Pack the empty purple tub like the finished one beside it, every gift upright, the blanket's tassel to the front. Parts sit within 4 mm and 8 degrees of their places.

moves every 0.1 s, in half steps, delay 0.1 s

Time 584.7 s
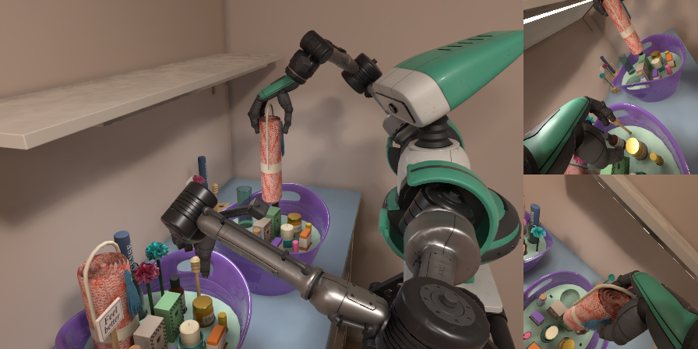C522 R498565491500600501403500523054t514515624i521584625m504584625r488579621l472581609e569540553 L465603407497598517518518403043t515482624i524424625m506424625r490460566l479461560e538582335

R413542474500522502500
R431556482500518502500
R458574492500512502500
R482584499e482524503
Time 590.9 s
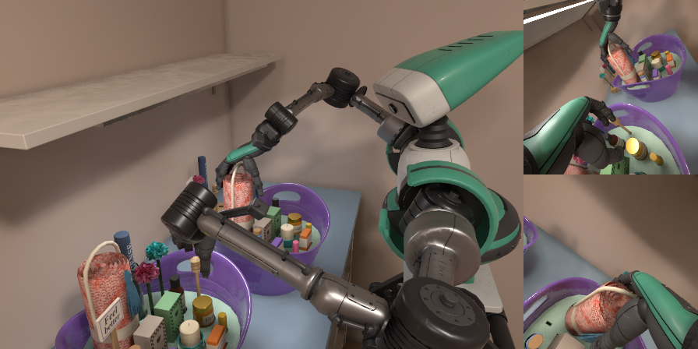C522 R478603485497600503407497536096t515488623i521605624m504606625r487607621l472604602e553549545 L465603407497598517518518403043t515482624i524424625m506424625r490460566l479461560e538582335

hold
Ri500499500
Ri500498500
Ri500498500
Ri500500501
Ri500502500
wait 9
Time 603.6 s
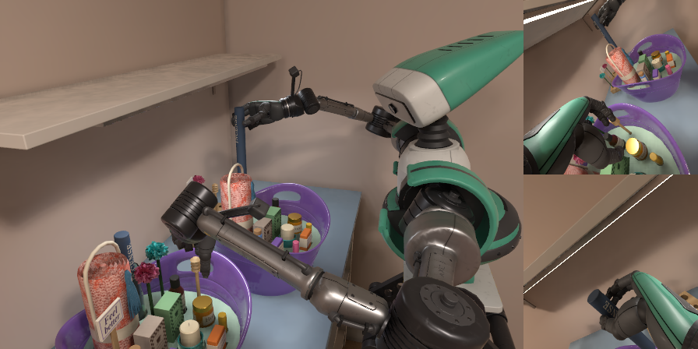C522 R479565518439527426423499564023t515527624i523564625m506564625r490542556l478542551e596584579 L465603407497598517518518403043t515482624i524424625m506424625r490460566l479461560e538582335

R509488438
R504510462
R501520482
R500518496
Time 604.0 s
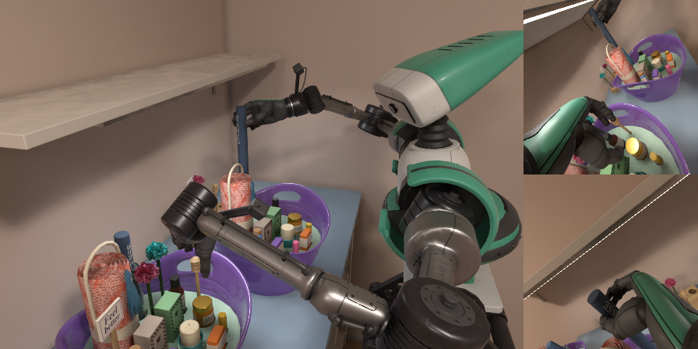C522 R481564509439527426423499563023t515527624i523564625m506564625r490542556l478542551e591583578 L465603406497598517518518403043t515482624i524424625m506424625r490460566l479461560e538582335

hold
hold
hold
R502502500
R502506502502500502500
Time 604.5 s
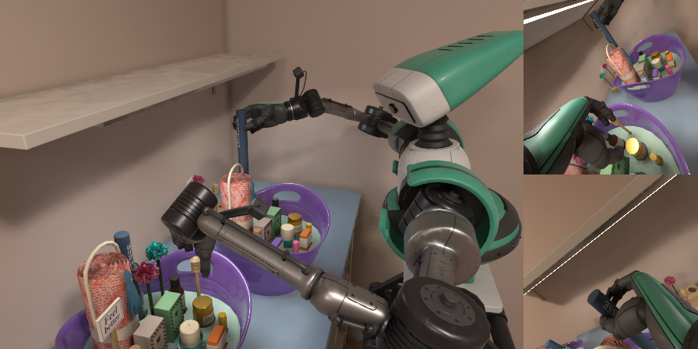C522 R481566508439527426423499563023t515527624i523564625m506564625r490542556l478542551e591584578 L465603407497598517518518403043t515482624i524424625m506424625r490460566l479461560e538582335

R502510502
R502514500
R502520500
R500526500
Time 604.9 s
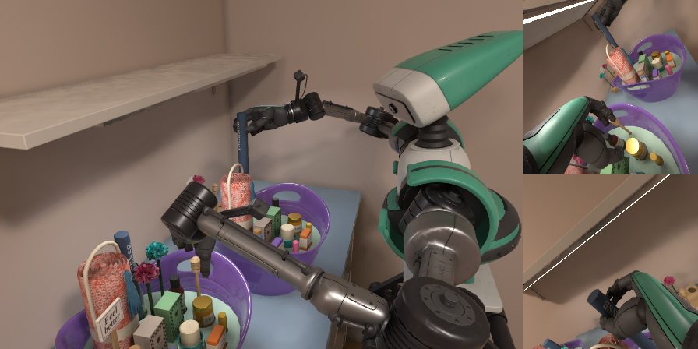C522 R481569509439527426423498563023t515527624i523564625m506564625r490542556l478542551e592585578 L465603407497598517518518403043t515482624i524424625m506424625r490460566l479461560e538582335

R500544502
R500564502
R500576502
R500578500e514520501
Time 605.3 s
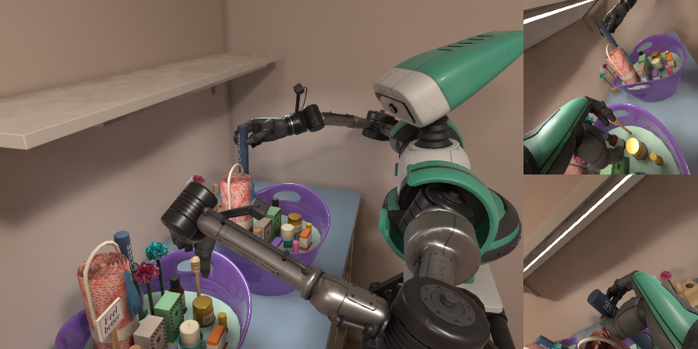C522 R481579509439527426423498563023t515527624i523564625m506564625r490542556l478542551e595588579 L465603407497598517518518403043t515482624i524424625m506424625r490460566l479461560e538582335

R500578500
R502576502
R500576502
R500572502
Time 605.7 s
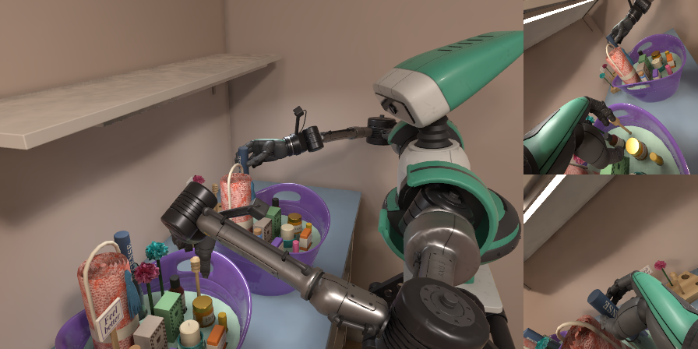C522 R481595509439527426423498563023t515527624i523564625m506564625r490542556l478542551e597592579 L465603407497598517518518403043t515482624i524424625m506424625r490460566l479461560e538582335

R500550500
R500524500
R500506500
hold
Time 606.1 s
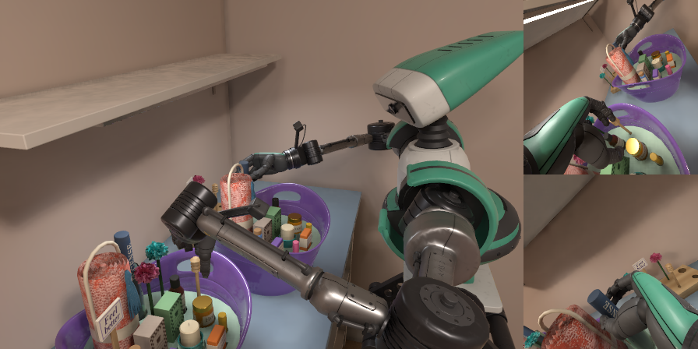C522 R481603509439527426423498563023t515527624i523564625m506564625r490542556l478542551e598597578 L465603407497598517518518403043t515482624i524424625m506424625r490460566l479461560e538582335

hold
R502498498
hold
R500500498498500500500
hold
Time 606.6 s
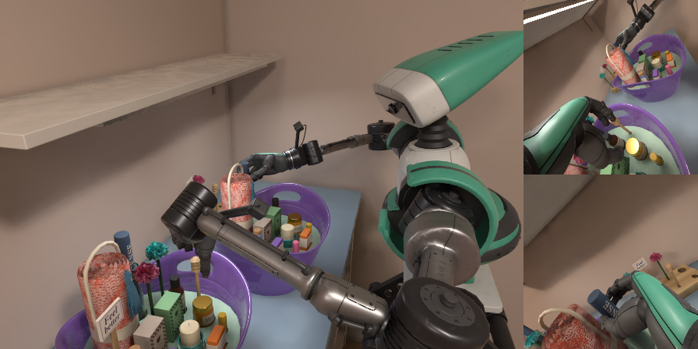C522 R481603509439527426423498563023t515527624i523564625m506564625r490542556l478542551e598597578 L465603407497598517518518403043t515482624i524424625m506424625r490460566l479461560e538582335

hold
R500500500
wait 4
R500502500
hold
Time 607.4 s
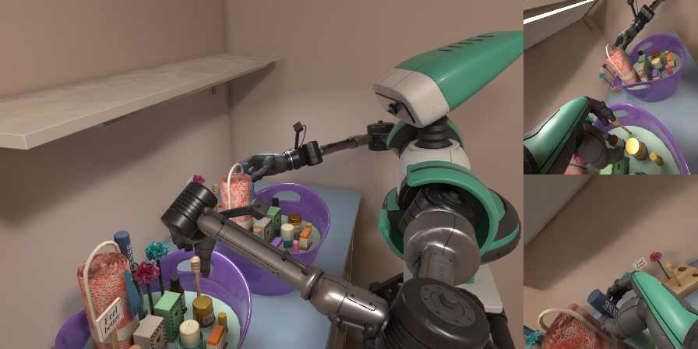C522 R481604509439526426423499563023t515527624i523564625m506564625r490542556l478542551e598597578 L465603407497598517518518403043t515482624i524424625m506424625r490460566l479461560e538582335

hold
hold
R502500500
hold
hold
R500500500
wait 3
R500502500
hold
Rt500511498i500494499r500501500
hold
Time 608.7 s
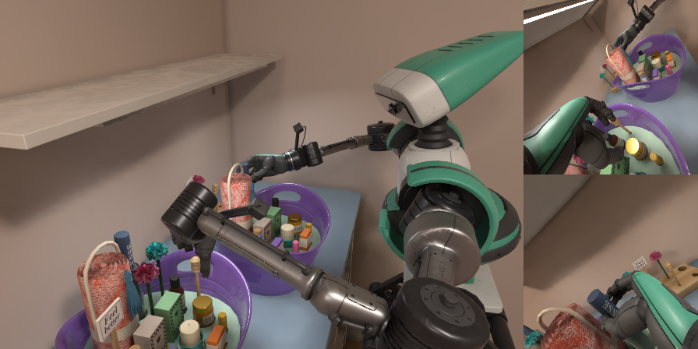C522 R481604509439526426423498563023t515527624i524564626m506564625r490543556l478542551e598598578 L465603407497598517518518403043t515482624i524424625m506424625r490460566l479461560e538582335

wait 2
Rt500506499i500497499m500497499
Rt500500499i499500500m500499500
Rt500499500i500501500m500501500
Rt500499500i500502500m500502500
Rt500498500i500503500m500503500
Rt500498500i500503500m500503500
Rt500492500i500510500m500509500r500498503l501498502
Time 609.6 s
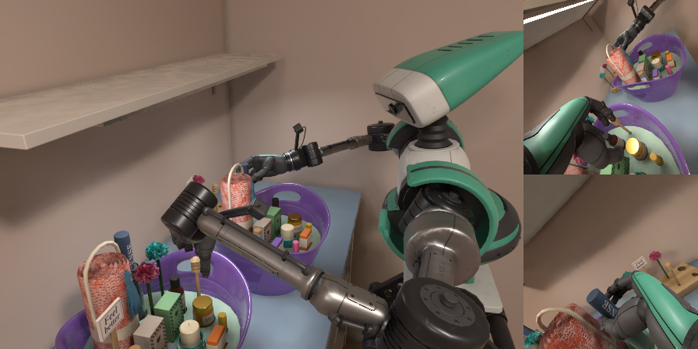C522 R481605509439526426423499563028t516524624i524567626m506567625r490543556l478542551e598598578 L465603407497598517518518403043t515482624i524424625m506424625r490460566l479461560e538582335

Rt499489500i500513500m500513500r500497504l500499502
Rt499491500r500498506l501498506
Rl500499505
Rl500499503
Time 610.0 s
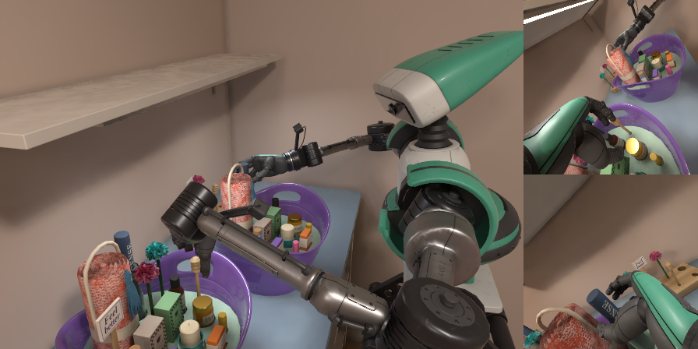C522 R481605509439526426423499563050t515514624i524579626m506579625r490540561l479540555e598598578 L465603407497598517518518403043t515482624i524424625m506424625r490460566l479461560e538582335

Rr500500502l500500502
Rr500500502l501499502
hold
Rr500500502l500500502
Rr500500502l500500501
hold
R502498502
R513488515
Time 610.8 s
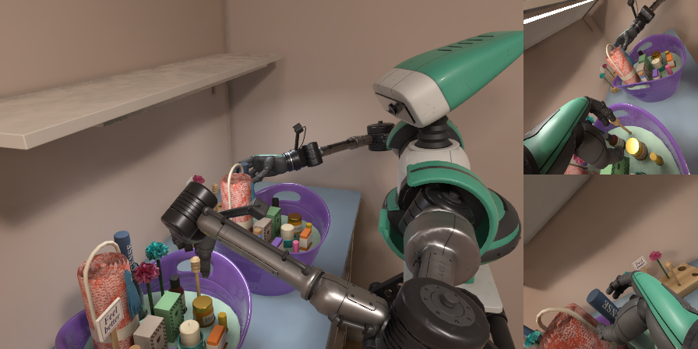C522 R481605509439526426423499563052t515513624i524580626m506580625r490540566l479539560e598598578 L465603407497598517518518403043t515482624i524424625m506424625r490460566l479461560e538582335

R525476527
R534466538
R534464544t500498500i500503500m500503500
R518474539502500498500t500494500i500506500m500506500
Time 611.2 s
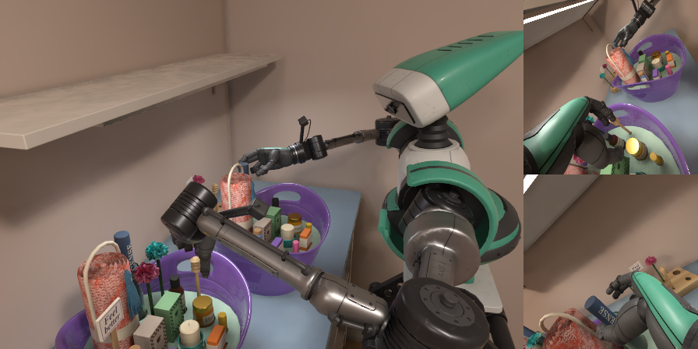C522 R487599516438526426423499563053t515513624i524581626m506581625r490540566l479539560e608591579 L465603407497598517518518403043t515482624i524424625m506424625r490460566l479461560e538582335

R496490536504504494500
R470506543511508487500
R451514552515512479500
R443518555517514475500e444494499
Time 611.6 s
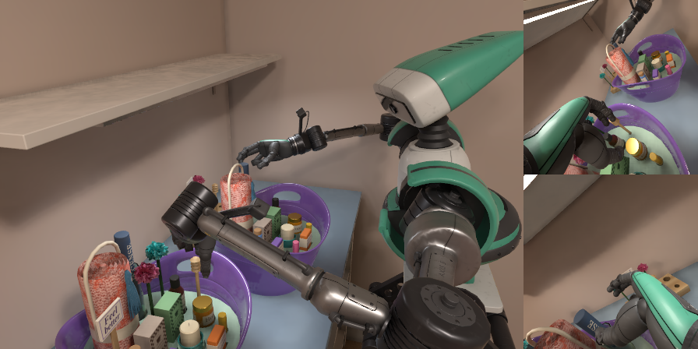C522 R484599523438534429425500566063t514507624i524586626m506586625r490540566l479539560e609590579 L465603407497598517518518403043t515482624i524424625m506424625r490460566l479461560e538582335

R441518555519516471500
R443516553521516471500
R446518547522518469500
R448518545521518471500
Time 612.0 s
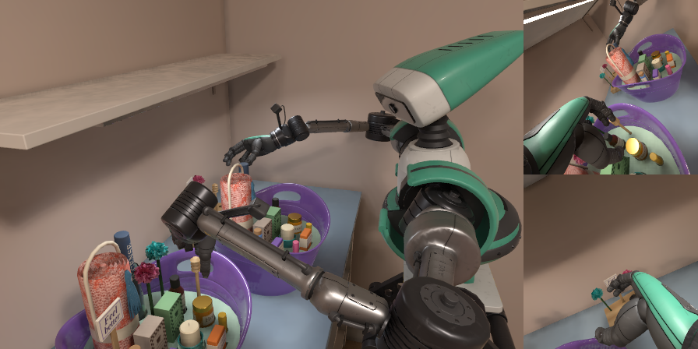C522 R471604536440557444434505575064t514507624i524586626m506586625r490540566l479539560e593589578 L465603407497598517518518403043t515482624i524424625m506424625r490460566l479461560e538582335

R448514545521518471500
R446512545521518471500
R444510545521518471500
R444508545521518471500e416474466
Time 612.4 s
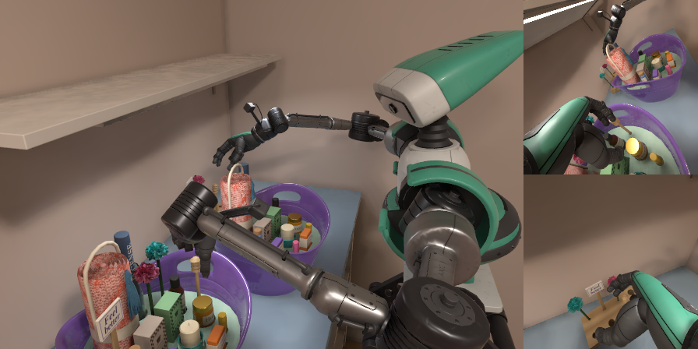C522 R460607546449576460445506583064t514507624i524586626m506586625r490540566l479539560e577587574 L465603407497598517518518403043t515482624i524424625m506424625r490460566l479461560e538582335

R442506545521518471500
R438502547521518471500
R433506549521518471500
R429512550521516471500
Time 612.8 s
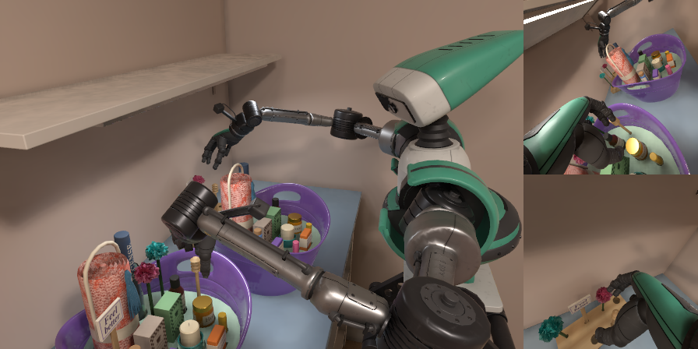C522 R450609555461589475454505589064t514507624i524586626m506586625r490540566l479539560e564583567 L465603407497598517518518403043t515482624i524424625m506424625r490460566l479461560e538582335

R431518549519516475500
R450526536517512481500
R471528521513510489500
R488520509
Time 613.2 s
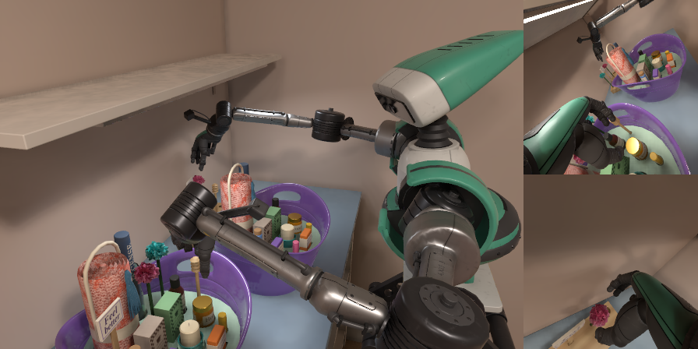C522 R438613563475596489463501593064t514507624i524586626m506586625r490540566l479539560e546579551 L465603406497598517518518403043t515482624i524424625m506424625r490460566l479461560e538582335

R496508506
hold
R500500502500500500500
R500500500
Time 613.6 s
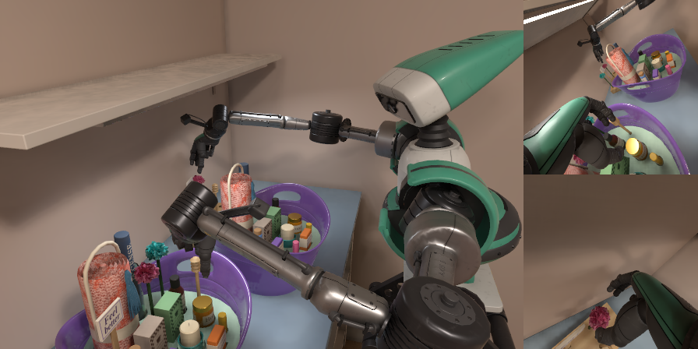C522 R438615564475597491465500594064t514507624i524586626m506586625r490540566l479539560e544580547 L465603407497598517518518403043t515482624i524424625m506424625r490460566l479461560e538582335

hold
R500506498
R500518500
R498534500
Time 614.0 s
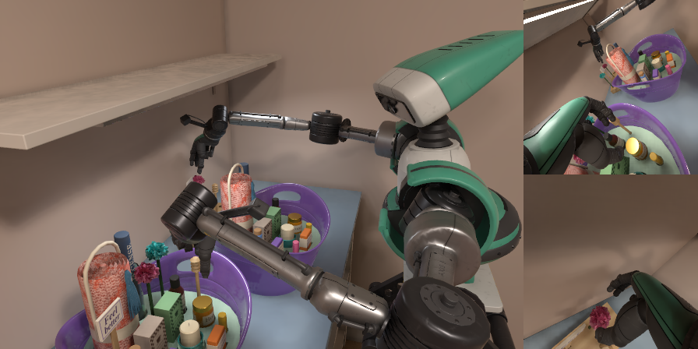C522 R437616564476597491465500594064t514507624i524586626m506586625r490540566l479539560e544580547 L465603407497598517518518403043t515482624i524424625m506424625r490460566l479461560e538582335

R498544500
R498544500t501507500i500496500m500494500
R498534500t501512500i500490500m500489500
R498520500t500512500i500489500m500488500
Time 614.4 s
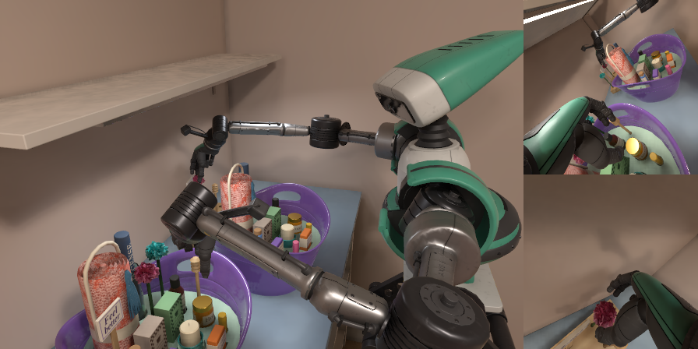C522 R437624564476597491465500594059t515510624i524584626m506584625r490540566l479539560e544584547 L465603407497598517518518403043t515482624i524424625m506424625r490460566l479461560e538582335

Rt500502500i500500499m500499500
Rt500506499i499498499m500498499r500500498l500500499
Rt500510498i499497499m500496498r500500497l501500497
Rt501512499i499494500m500494499
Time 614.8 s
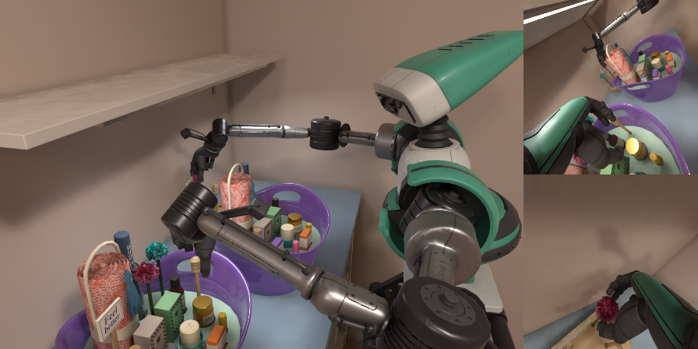C522 R437626564476597491465500594045t515518624i523578625m506578625r490540565l479539559e543585547 L465603407497598517518518403043t515482624i524424625m506424625r490460566l479461560e538582335

Rt501510499i500495500m500494499r500500497
Ri500495500m500494499r500500497l501500497
Rt500510498i500494499m500493499
R500492500m500493499r500500497
R500480500t500511498r500500497l500500498e500484500
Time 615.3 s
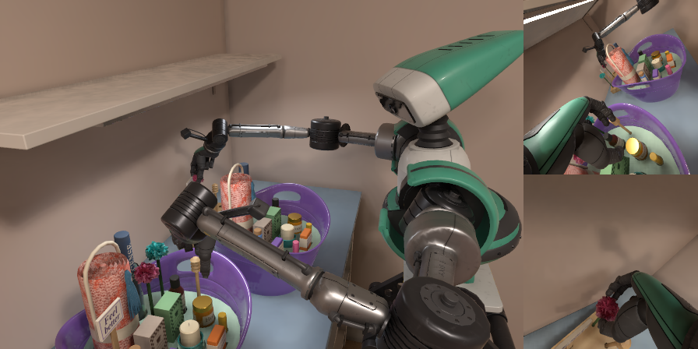C522 R437626564476597491465500594040t516520624i523576625m506576625r491540561l480539555e543585547 L465603407497598517518518403043t515482624i524424625m506424625r490460566l479461560e538582335

R500466500
R502456500
R502458500t500509499r499501498l500501499
R502466500
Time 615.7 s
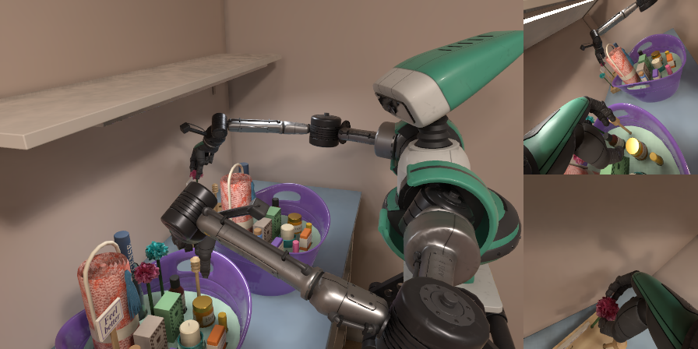C522 R437621564476597491465500594038t515522624i523575625m506574625r491540558l479539553e543582547 L465603407497598517518518403043t515482624i524424625m506424625r490460566l479461560e538582335

R500478500t500506499i500497500m500496499l500501499
Rt500504499i500499500m500497499r500502499l500501499
Rt500502499m500498499r500502500l500501500
Rt500501500i500501500m500499500r500501501l500501501
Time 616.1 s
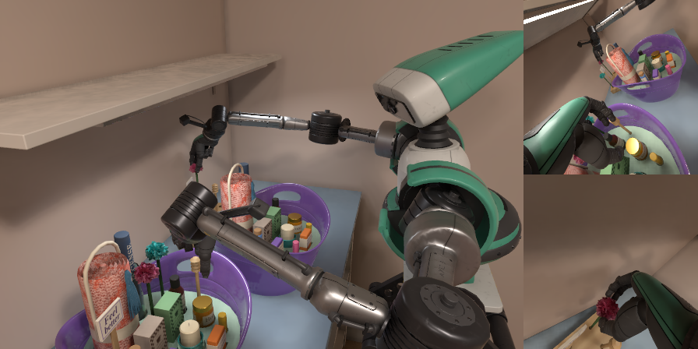C522 R437616564476597491465500594036t515522624i523574625m506574625r490541557l479540552e543580546 L465603407497598517518518403043t515482624i524424625m506424625r490460566l479461560e538582335

Rt499500500r500500503l500500502
R502498498t500501500r500499503l501499503
R515488487t500502500i500499500
R529478471t500503500i500498500m500497500
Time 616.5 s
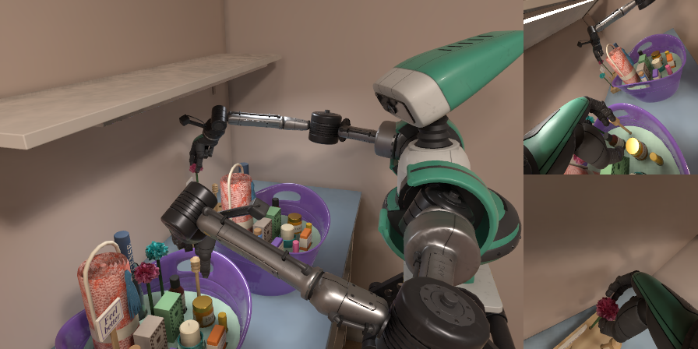C522 R437616564476597491465500594038t515521624i523575625m506574625r490542559l478541554e543580546 L465603407497598517518518403043t515482624i524424625m506424625r490460566l479461560e538582335

R552480453
R573494438e549498559
R588504428500502500500t500502499r500500501e551500557
R594508429i500500501m500499499r500500502l500500501e550502549
